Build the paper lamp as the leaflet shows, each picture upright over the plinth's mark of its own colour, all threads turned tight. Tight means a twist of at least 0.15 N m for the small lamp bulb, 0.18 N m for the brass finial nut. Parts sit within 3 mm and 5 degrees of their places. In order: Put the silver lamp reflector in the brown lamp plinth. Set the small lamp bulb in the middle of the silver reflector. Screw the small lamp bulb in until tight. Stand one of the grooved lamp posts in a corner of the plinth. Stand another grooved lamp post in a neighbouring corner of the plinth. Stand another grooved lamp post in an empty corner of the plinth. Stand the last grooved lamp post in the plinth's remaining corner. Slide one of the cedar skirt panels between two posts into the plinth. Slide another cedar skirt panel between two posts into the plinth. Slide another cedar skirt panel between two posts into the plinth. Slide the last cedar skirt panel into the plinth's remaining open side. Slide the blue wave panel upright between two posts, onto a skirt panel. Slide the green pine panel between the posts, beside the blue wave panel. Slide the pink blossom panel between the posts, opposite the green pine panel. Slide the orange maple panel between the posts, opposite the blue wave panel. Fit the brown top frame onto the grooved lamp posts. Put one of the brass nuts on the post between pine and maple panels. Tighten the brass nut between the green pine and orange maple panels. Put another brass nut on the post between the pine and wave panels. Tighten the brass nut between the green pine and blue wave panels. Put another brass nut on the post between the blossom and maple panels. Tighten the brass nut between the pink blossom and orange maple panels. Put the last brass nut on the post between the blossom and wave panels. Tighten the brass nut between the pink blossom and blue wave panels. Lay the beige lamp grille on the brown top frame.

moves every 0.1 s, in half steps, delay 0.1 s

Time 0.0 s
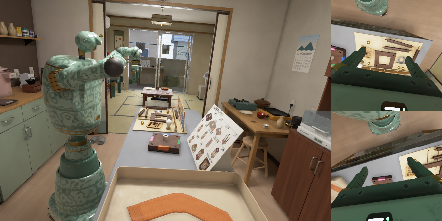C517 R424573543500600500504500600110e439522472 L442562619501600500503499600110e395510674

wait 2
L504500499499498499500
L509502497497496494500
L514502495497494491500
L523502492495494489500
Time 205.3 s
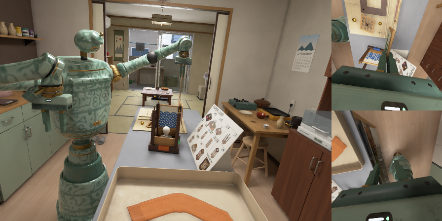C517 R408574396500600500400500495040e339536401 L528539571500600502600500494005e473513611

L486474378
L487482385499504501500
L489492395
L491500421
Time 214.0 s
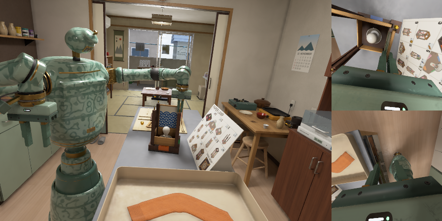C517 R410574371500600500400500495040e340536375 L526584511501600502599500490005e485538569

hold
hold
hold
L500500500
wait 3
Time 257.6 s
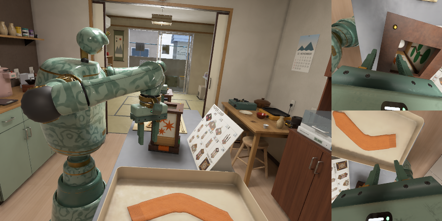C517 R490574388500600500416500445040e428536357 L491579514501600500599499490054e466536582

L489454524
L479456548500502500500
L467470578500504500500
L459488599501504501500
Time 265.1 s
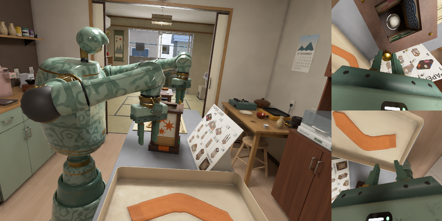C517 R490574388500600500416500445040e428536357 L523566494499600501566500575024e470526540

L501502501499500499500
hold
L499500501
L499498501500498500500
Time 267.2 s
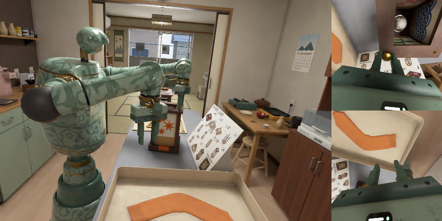C517 R490574388500600500416500445040e428536357 L524573494500600501533499594024e471532542

L500508500
L499498501
hold
hold
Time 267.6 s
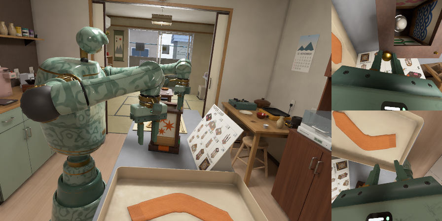C517 R490574388500600500416500445040e428536357 L524574494501600501533499594024e471532542

hold
hold
hold
L500500500500544500500
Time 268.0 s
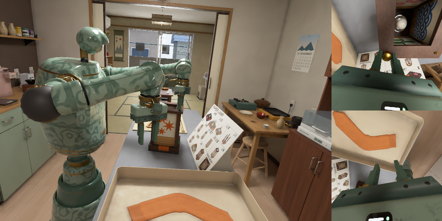C517 R490574388500600500416500445040e428536357 L524574494500600501533499594024e471532542

L499500499500590500500
L499500499500610500500
L500500500500612500500
L500500500500612500500
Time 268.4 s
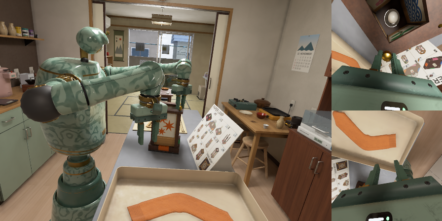C517 R490574388500600500416500445040e428536357 L524574494500600501581500558024e471531541

L499500501500612500500
L499500501499614499500
L500502500499612499500
L500502500501612499500
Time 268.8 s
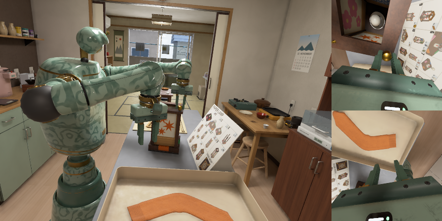C517 R490574388500600500416500445040e428536357 L524574494500600501598500481024e471528541

L500502500500612497500
L500502500499612499500
L503502500499612499500
L501502499499614499500
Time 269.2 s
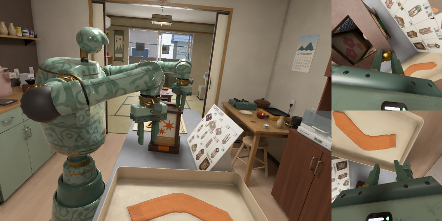C517 R490574388500600500416500445040e428536357 L524574494500600501554501416024e470527541

L501502499499614499500
L501502499499612499500
L501502499499612499500
L500502500499612499500
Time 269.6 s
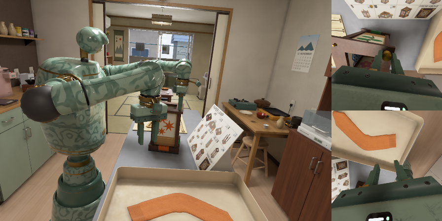C517 R490574388500600500416500445040e428536357 L524574494500600501476501403024e470525541

L500502500497614500500
L500502500497614500500
L499502499499612499500
L499502499500612500500
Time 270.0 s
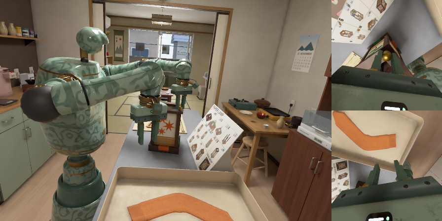C517 R490574388500600500416500445040e428536357 L524574494501600501413501451024e469524541

L500502500500612500500
L500502500500612500500
L500502500500612500500
L500502500500612500500
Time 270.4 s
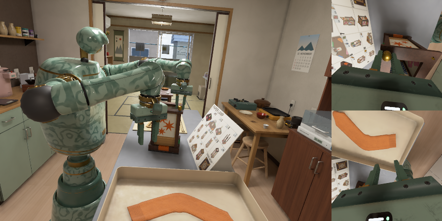C517 R490574388500600500416500445040e428536357 L524574494500600501405500530024e469523541

L500502500499612499500
L500502500499614499500
L500502500499604499500
L500502500500568500500
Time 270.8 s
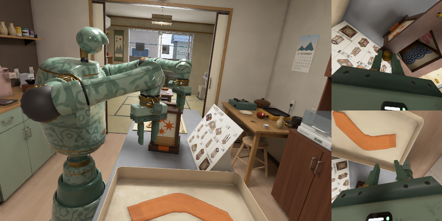C517 R490574388500600500416500445040e428536357 L524574494500600501457499590024e469522540

hold
hold
hold
L500498500500500500500
hold
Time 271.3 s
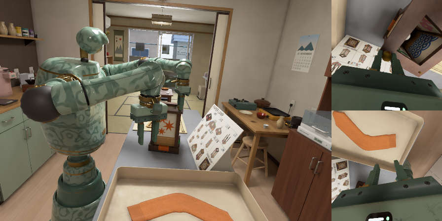C517 R490574388500600500416500445040e428536357 L524574494500600501476499597024e469522540

hold
hold
L499500501500500500510
L499500501500500500509
L499500501500498500500
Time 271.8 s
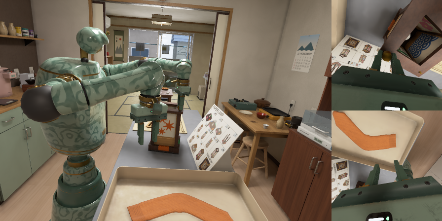C517 R490574388500600500416500445040e428536357 L524574494500600501476499597032e469522540

L499500499499464499500
L499502499497418500500
L499504499497388500500
L500502500500380500500
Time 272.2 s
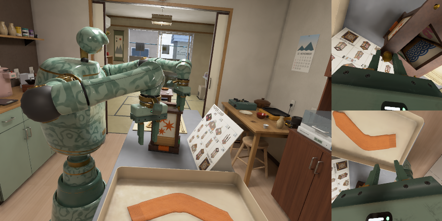C517 R490574388500600500416500445040e428536357 L524574493500600500451500587033e469522541

L500500500500378500500
L499498501500378500500
L499498501500380500500
L499498501501378501500
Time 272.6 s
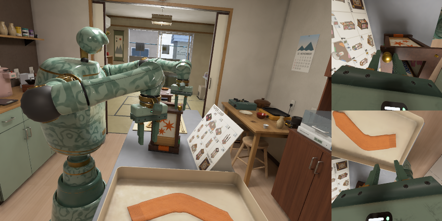C517 R490574388500600500416500445040e428536357 L524575493501600500402501519033e469523542

L500500500501378501500
L500500500500380500500
L499500501500378500500
L499500501500380500500
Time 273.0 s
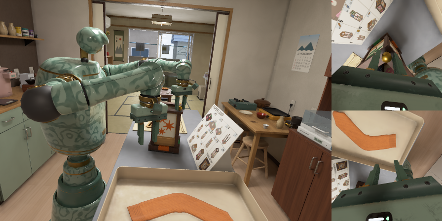C517 R490574388500600500416500445040e428536357 L524575493501600501423501436033e469523541

L499498501500380500500
Re501500499 L499498499501380501500e503512500
L499498501501378501500
L499500501500380500500
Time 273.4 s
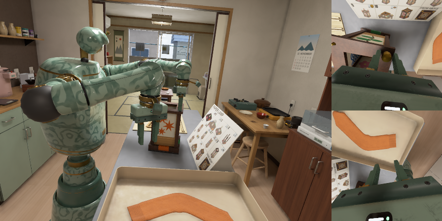C517 R490574388500600500416500445040e428536357 L524574494501600501500501400033e470524541

L499500501500378500500
L497500500501380501500
L499498499501380501500
L499498499500380500500
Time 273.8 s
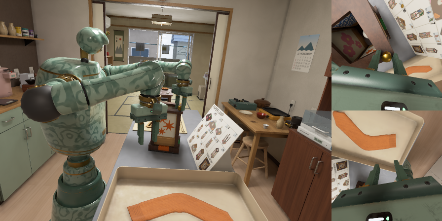C517 R490574388500600500416500445040e428536357 L524575494500600501577501436033e470526541

L499500501500378500500
L499500501500380500500
L499498501500380500500
L497498500500380503484
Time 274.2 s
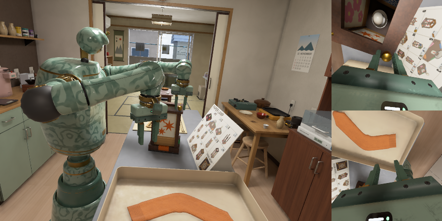C517 R490574388500600500416500445040e428536357 L524575494500600501599500516033e470527541

L499500501499414501500
L500500500500462500500
hold
hold
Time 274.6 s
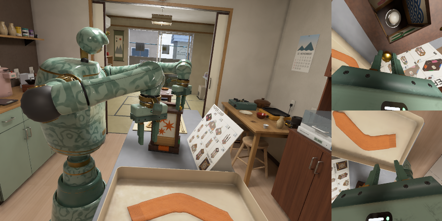C517 R490574388500600500416500445040e428536357 L524574494500600500572500570024e471528542

L499500501500532500500
L499500501500578500490
L499500501500606500500
L500500500499612499500
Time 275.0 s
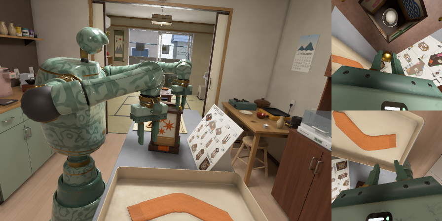C517 R490574388500600500416500445040e428536357 L524574494499600500587501549024e470527541

L500500500499614499500
L500500500500616497500
L500500500500614497500
L500500500499614499500
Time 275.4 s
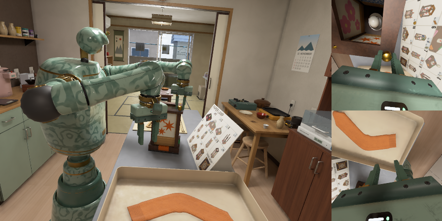C517 R490574388500600500416500445040e428536357 L524574494499600501596501471024e470526541

L500500500499612499500
L500502500499614499500
L501502499499614499500
L501502499499614499500
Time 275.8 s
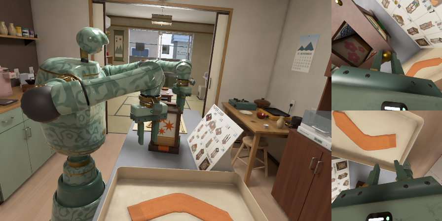C517 R490574388500600500416500445040e428536357 L524574494500600502543502410024e470524541

L501502499499612499500
L500502500499614499500
L500502500497614500500
L500502500497614500500
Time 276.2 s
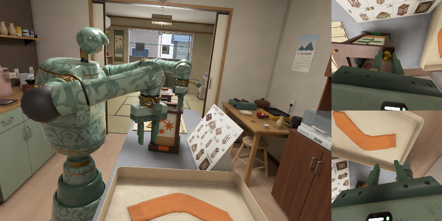C517 R490574388500600500416500445040e428536357 L524574494501600502464502407024e469523540

L500502500497614500500
L499502499497616500500
L499502499499614499500
L499502499499612499500
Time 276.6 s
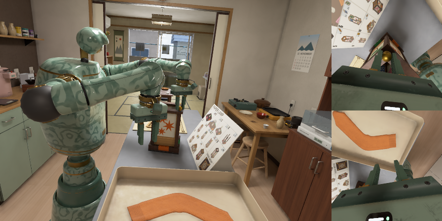C517 R490574388500600500416500445040e428536357 L524574494501600501407501464024e469522541

L499502499500612500500
L500502500500614500500
L500502500500616500500
L500502500499614499500
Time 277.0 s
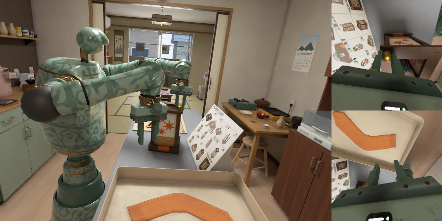C517 R490574388500600500416500445040e428536357 L524575494501600500410500543024e469522541

L499502499499614499500
L500502500499612499500
L500502500499580499500
L500502500499538501500
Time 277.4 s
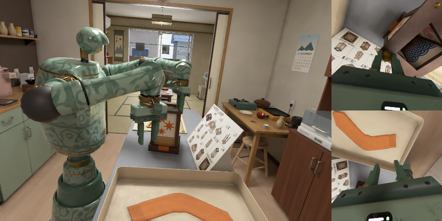C517 R490574388500600500416500445040e428536357 L524575494500600500470500595024e469521541

hold
L499502499
hold
L499502499499498499510
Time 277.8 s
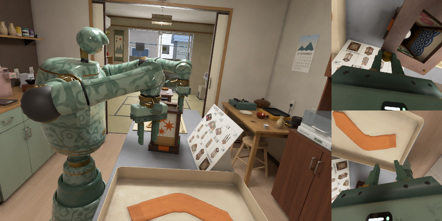C517 R490574388500600500416500445040e428536357 L524575494500600500486500599024e469521540

L499502499499498499509
hold
hold
L499498501500482500500
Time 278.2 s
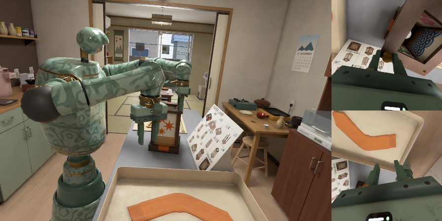C517 R490574388500600500416500445040e428536357 L524575493500600500486500599033e469521541

L500498500500438500500
L500496500500398500500
L499498499500380500500
L499498501501380501500e501508501
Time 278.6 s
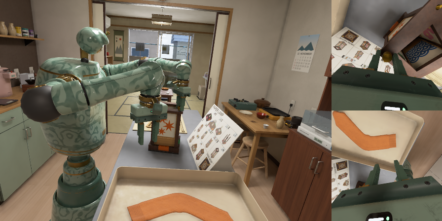C517 R490574388500600500416500445040e428536357 L524575493501600500449500586033e469521541

L499500501501382501500
L500500500500378500500
L499498499500378500500
L499498501500380500500
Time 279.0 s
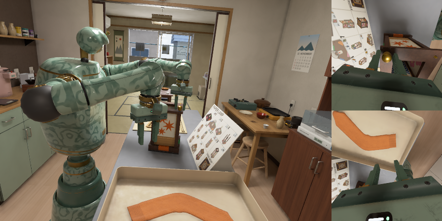C517 R490574388500600500416500445040e428536357 L524575493501600501401500516033e469523541

L499500501500380500500
L499500501500378500500
L500498500501380501500
L500498500501382501500
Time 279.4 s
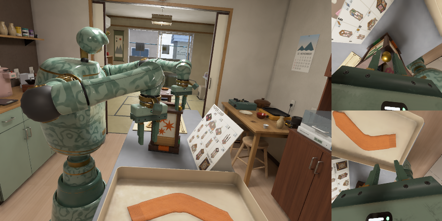C517 R490574388500600500416500445040e428536357 L524575493501600501425501434033e469523541

L497500500500380500500
L499500501500378500500
Re500500500 L499498501500378500500e503512503
L499498501501380501500
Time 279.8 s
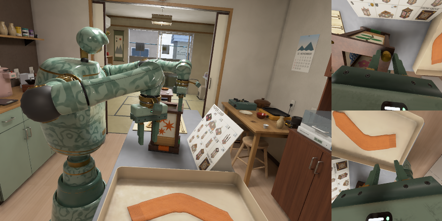C517 R490574388500600500416500445040e428536357 L524575493500600501502501400033e469524541

L499500501501378501500
L500500500500378500500
L499498499500380500500
L497498500500380500500
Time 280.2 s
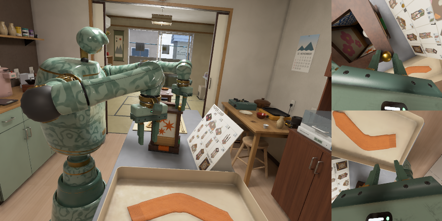C517 R490574388500600500416500445040e428536357 L524575493500600501578501437033e470526541

L497500500501378501500
L499500501501380501500
L500500500500378500500
L499498501500396500484
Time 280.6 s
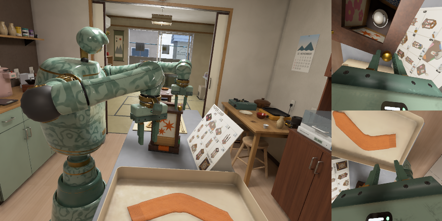C517 R490574388500600500416500445040e428536357 L524575493500600501598500518033e470527541

L499498501499444501500
L497498500499482501500
hold
L497498500500518500500
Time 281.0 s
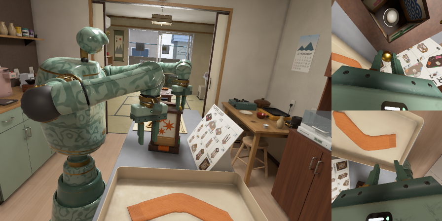C517 R490574388500600500416500445040e428536357 L524575494500600500579500562024e471528542

L497500500500558500500
L499500501500594500490
L500500500500608500500
L500500500500612500500
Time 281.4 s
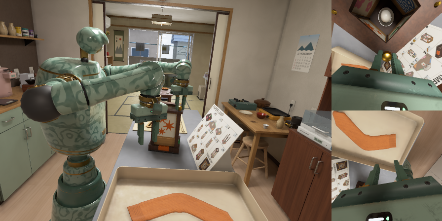C517 R490574388500600500416500445040e428536357 L524575494500600500596500529024e470527542

L500500500499612499500
L500500500499612499500
L500500500499610499500
L500500500499612499500
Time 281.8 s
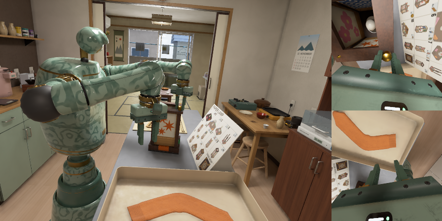C517 R490574388500600500416500445040e428536357 L524575494499600501587501451024e470526541

L500500500499612499500
L501500499499612499500
L501500499499612499500
L501500499499610499500
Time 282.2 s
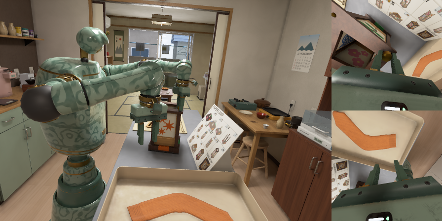C517 R490574388500600500416500445040e428536357 L524575494499600502516502401024e469524540

L500500500497612500500
L500500500497612500500
L499500499497612500500
L499500499497612500500
